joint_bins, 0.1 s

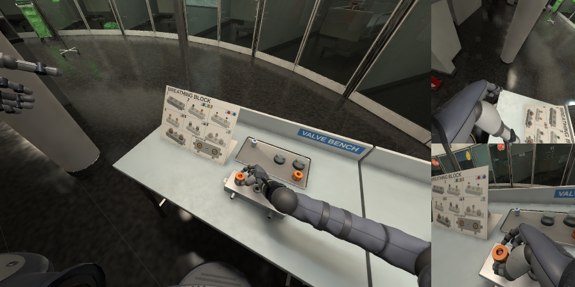R joints 36 45 -73 118 0 -50 121, 486 -54 90, 21 67 -71, 95 -30 0, 27, tips 15 18 124, 15 74 125, 6 45 63, -10 43 56, -22 42 51. L joints 36 112 4 128 96 -92 149, 393 409 509, 71 -27 -65, 6 -90 43, 96, tips 15 12 123, 21 -106 124, 4 -106 125, -13 -107 122, -28 -104 102. Torso joints 769. Base. Camera 129 10 660, 68 8 -73, 12 -99 0

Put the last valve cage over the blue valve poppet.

128 128 128 128 128 128 128 95 128 128 128 128 128 128 128 128 129 128 128 129 128 128 129 128 128 128 128 128 128 128 255 128 128 128 128 128 128 128 128 128 128 128 128 128 128 128 128 128 128 128
